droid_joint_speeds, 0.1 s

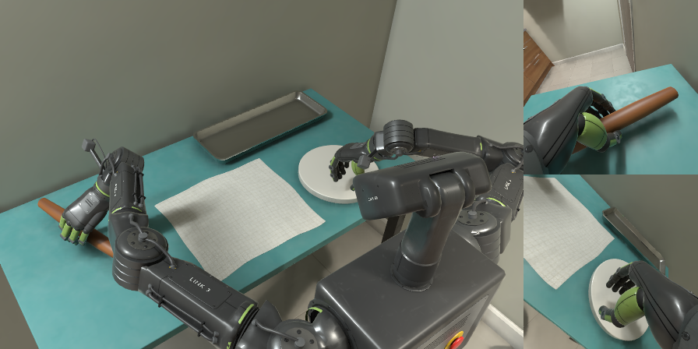R joints 69 73 -56 132 -112 78 -134, 414 -251 75, 0 0 -100, 98 20 0, 36, tips 15 22 124, 21 72 125, 4 72 126, -12 73 122, -28 75 110. L joints 96 26 -106 49 62 -93 136, 666 371 48, 35 10 -93, 27 -96 -1, 30, tips 15 -24 124, 21 -70 126, 4 -68 125, -13 -66 122, -28 -67 109. Torso joints 328. Base. Camera -240 507 974, 59 -44 -67, -57 -82 3

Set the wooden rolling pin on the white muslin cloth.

[-0.01, 0.00, -0.01, 0.00, -0.01, -0.01, 0.00, 0.63, 0.000, 0.000, 0.000, 0.000, 0.000, 0.000, 0.000, 0.000, 0.000, 0.000, 0.000, 0.000, 0.000, 0.000, 0.000, 0.24, 0.30, -0.05, 0.91, 0.01, 0.01, 0.01, 0.84, 0.000, -0.018, -0.005, 0.000, 0.000, 0.000, 0.000, 0.000, 0.000, 0.000, 0.000, 0.000, 0.000, 0.000, 0.000, 0.005, 0.000, 0.000, 0.00]
